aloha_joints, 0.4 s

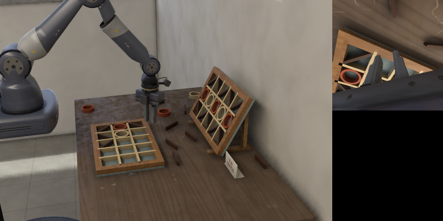R joints 2 56 84 -3 42 -42, 530 -23 69, -4 -3 -100, 68 -73 0, 23. Torso joints 587. Base. Camera 283 -1470 755, 19 89 -41, 98 -22 -2
[0.033, 0.982, 1.465, -0.053, 0.732, -0.741, 0.21, 0.587, 0.000, 0.000, 0.000]

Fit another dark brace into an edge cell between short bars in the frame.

[-0.018, 1.128, 1.151, -0.003, 0.869, -0.681, 0.21, 0.587, 0.000, 0.000, 0.000]
